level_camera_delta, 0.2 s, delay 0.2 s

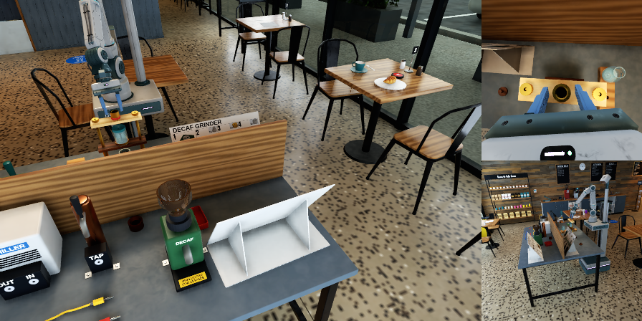R -549 612 1228, 22 90 -38, -86 0 -50, 52. Base. Camera 949, 0 58 81, 100 1 0

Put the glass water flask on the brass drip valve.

R452460479496502497500 B500500500
